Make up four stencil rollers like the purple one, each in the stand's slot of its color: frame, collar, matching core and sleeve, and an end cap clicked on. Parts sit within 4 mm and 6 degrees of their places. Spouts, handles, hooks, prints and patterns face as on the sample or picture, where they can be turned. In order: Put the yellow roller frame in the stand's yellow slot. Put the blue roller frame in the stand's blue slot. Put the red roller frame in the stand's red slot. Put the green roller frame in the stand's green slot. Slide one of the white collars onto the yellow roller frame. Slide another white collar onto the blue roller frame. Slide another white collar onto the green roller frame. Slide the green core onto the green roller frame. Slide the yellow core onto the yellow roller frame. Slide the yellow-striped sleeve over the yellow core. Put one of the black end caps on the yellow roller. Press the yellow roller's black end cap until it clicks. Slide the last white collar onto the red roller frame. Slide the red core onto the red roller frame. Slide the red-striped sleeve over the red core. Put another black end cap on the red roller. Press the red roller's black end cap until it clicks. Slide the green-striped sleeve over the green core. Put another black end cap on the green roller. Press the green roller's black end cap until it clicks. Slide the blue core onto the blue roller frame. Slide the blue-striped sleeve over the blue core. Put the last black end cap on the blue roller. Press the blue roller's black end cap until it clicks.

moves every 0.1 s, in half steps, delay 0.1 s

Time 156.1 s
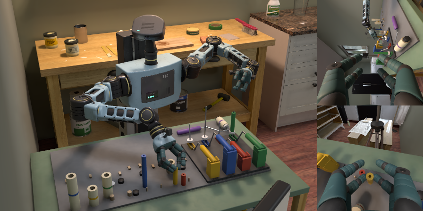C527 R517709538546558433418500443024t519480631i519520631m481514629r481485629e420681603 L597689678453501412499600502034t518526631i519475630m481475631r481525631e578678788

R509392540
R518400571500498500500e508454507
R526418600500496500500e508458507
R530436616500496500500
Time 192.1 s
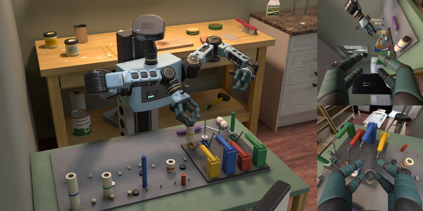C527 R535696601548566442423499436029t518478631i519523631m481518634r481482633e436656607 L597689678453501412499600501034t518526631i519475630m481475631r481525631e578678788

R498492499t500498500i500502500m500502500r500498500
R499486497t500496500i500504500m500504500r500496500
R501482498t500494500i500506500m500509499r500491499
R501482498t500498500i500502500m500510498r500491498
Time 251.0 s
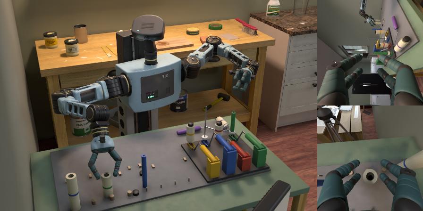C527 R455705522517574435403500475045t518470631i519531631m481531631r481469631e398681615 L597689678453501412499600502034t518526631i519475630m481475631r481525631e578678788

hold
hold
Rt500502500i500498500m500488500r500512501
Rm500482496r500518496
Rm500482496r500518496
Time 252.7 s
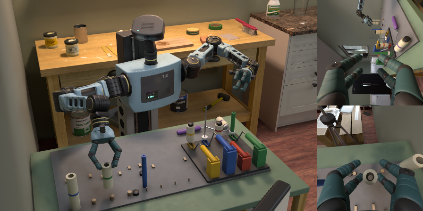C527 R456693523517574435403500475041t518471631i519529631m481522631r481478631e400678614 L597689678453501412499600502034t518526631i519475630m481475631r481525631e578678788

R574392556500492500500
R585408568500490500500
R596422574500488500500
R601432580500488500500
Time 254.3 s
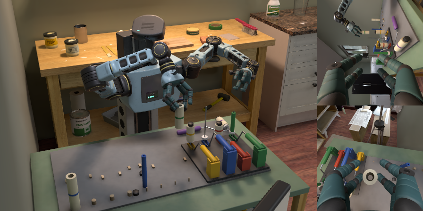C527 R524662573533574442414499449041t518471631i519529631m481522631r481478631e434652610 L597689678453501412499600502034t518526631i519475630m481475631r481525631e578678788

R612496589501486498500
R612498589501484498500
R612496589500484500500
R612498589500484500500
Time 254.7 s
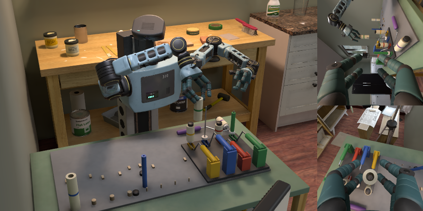C527 R544662588538575445418499442041t518471631i519529631m481522631r481478631e449647613 L597689678453501412499600502034t518526631i519475630m481475631r481525631e578678788

R612498589501486498500
R612498589499486497500
R612498586499486497500
R608500584498486499500
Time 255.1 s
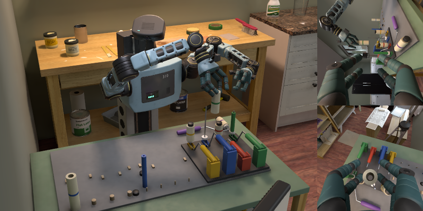C527 R563662603542575449423499436041t518471631i519529631m481522631r481478631e466645620 L597690678453501412499600502034t518526631i519475630m481475631r481525631e578678788

R601510577499486497500
R589520570499488497500
R562532549499492497500
R536536529
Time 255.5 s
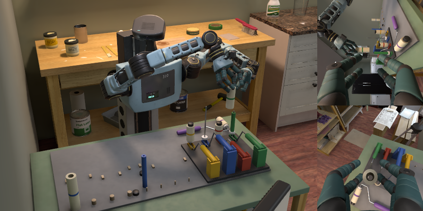C527 R580664615545575452428499431041t518471631i519529631m481522631r481478631e482647630 L597690678453501412499600501034t518526631i519475630m481475631r481525631e578678788

R513528513
hold
R497504501500498500500
hold
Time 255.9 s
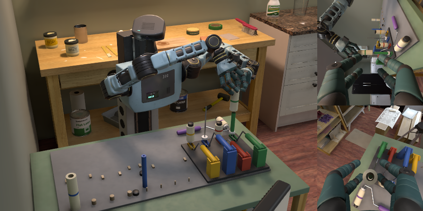C527 R583668618546574452429499430041t518471631i519529631m481522631r481478631e485649632 L597689678453501412499600502034t518526631i519475630m481475631r481525631e578678788

hold
hold
R497502498499500497500
R499508495
R499514495
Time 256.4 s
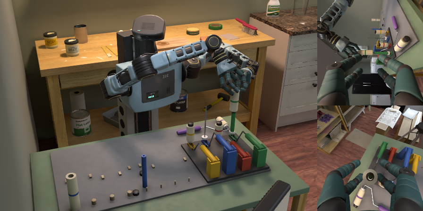C527 R584669617547574452429500429041t518471631i519529631m481522631r481478631e485649631 L597689678453501412499600501034t518526631i519475630m481475631r481525631e578678788

R498518496
R498522499
R497522501
R497522501
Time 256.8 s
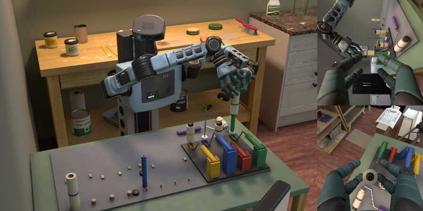C527 R584672617547574452429500430041t518471631i519529631m481522631r481478631e484649630 L597689678453501412499600501034t518526631i519475630m481475631r481525631e578678788

R497520501
hold
hold
hold
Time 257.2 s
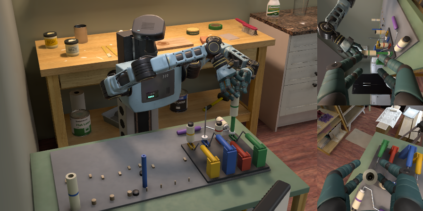C527 R584674617547574452429500430041t518471631i519529631m481522631r481478631e484650629 L597689678453501412499600501034t518526631i519475630m481475631r481525631e578678788

hold
R496502500
hold
hold
hold
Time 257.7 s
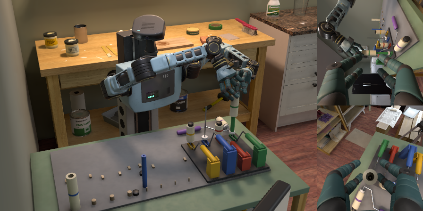C527 R584675617547574452429500430041t518471631i519529631m481522631r481478631e484650628 L597689678453501412499600501034t518526631i519475630m481475631r481525631e578678788

R497512501
R499524502
R500540500
R498548499e499508490
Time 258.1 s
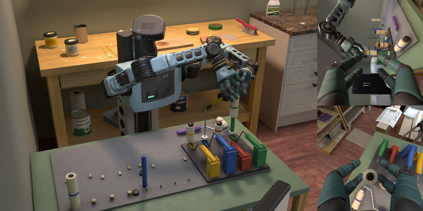C527 R584676617547574452429500430041t518471631i519529631m481522631r481478631e484651628 L597689678453501412499600501034t518526631i519475630m481475631r481525631e578678788

R498554499e497508489
R497556501
R497556501
R497556501
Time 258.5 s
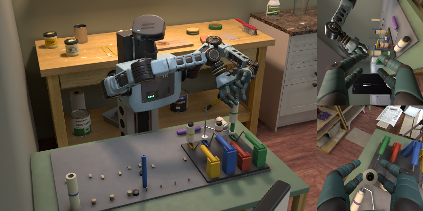C527 R584684617547574452429500430041t518471631i519529631m481522631r481478631e483652626 L597689678453501412499600501034t518526631i519475630m481475631r481525631e578678788

R498556499
R498554499
R500546500
R500534500
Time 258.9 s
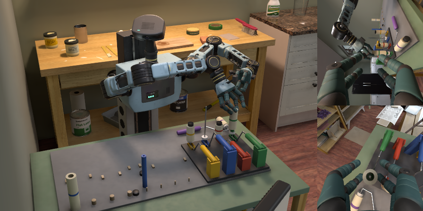C527 R584692617547574452429500430041t518471631i519529631m481522631r481478631e483654624 L597689678453501412499600501034t518526631i519475630m481475631r481525631e578678788

hold
hold
R497504501
R497498501
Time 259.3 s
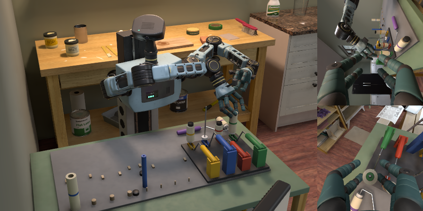C527 R584695617547574452429500430041t518471631i519529631m481522631r481478631e484655623 L597689678453501412499600501034t518526631i519475630m481475631r481525631e578678788

R497496501
hold
hold
Rm500487496r500513496
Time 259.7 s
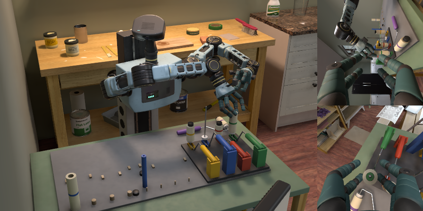C527 R584695617547574452429500430041t518471631i519529631m481522631r481478631e483655624 L597690678453501412499600501034t518526631i519475630m481475631r481525631e578678788

R497496501m500495499r500505499
R497492501t500499500i500501500m500501500r500499500
R497484501t500496500i500504500m500503500r500497500
R497468501m500504500r500496500
R492450498t500498500i500502500
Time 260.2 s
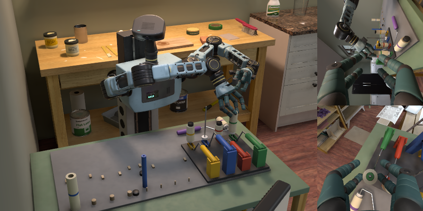C527 R584694617547574452429500430045t518469631i519530631m481524631r481476631e483655624 L597689678453501412499600501034t518526631i519475630m481475631r481525631e578678788

R468434483500504500500m500506500r500494500
R440426464498508499500
R411430446499512497500
R391442432497514498500m500503500
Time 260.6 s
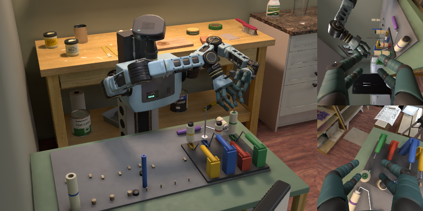C527 R578683614546574451427500431047t518468631i519532631m481529631r481470631e480652623 L597690678453501412499600501034t518526631i519475630m481475631r481525631e578678788

R381458426497516498500
R376472423497516498500m500501500r500499500
R374486422497516498500
R372498421498516499500
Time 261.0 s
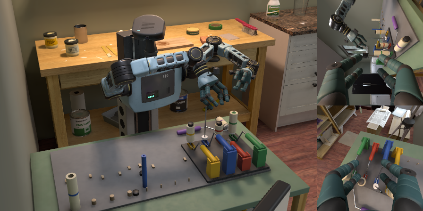C527 R560676601544572446422500437047t518468631i519532631m481531631r481469631e464648616 L597689678453501412499600501034t518526631i519475630m481475631r481525631e578678788

R372512421497516501500e389514471
R374526422497518501500e391520476
R378538424497518501500e392528482
R379550425498516499500e395540484
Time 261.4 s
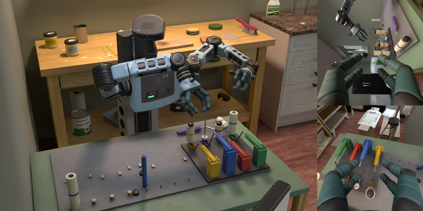C527 R539678588539570441417500445047t518468631i519532631m481531631r481469631e445650611 L597689678453501412499600501034t518526631i519475630m481475631r481525631e578678788

R383560427498516499500e398548488
R384566428498516499500e399554493
R388570430498516499500e405558499
R388570430497514501500e406562504
